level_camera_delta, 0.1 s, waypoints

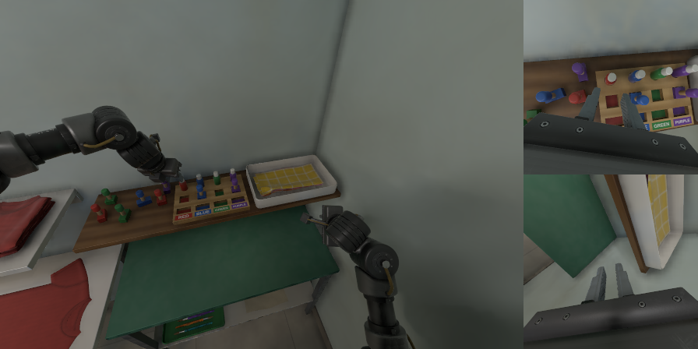R 206 560 399, 4 74 67, 4 -67 74, 18. L -311 478 523, 3 89 45, 100 0 -7, 38. Base. Head 0 41. Camera 1644, 0 66 75, 100 0 0

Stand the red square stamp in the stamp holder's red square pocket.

R500500500500500500501 L472500492499500502500 B500500500 E501498
